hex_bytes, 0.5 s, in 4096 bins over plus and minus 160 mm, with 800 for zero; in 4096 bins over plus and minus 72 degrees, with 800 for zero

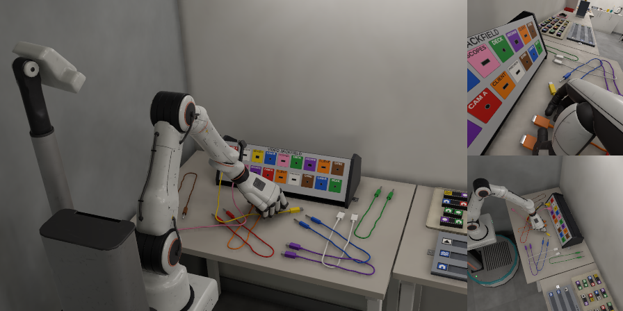R 34 1177 1676, 0 92 40, 90 17 -40, 15, tips 24 40 155, 25 92 156, 9 62 105, -14 57 94, -30 55 84. Base. Camera 1178, -3 50 87, 100 7 0

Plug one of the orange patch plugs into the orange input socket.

7FA8F17FA75F7FE7C5FEE80B87B7DF81A7897D38017FF78A80280079C80B81A7B2800800800
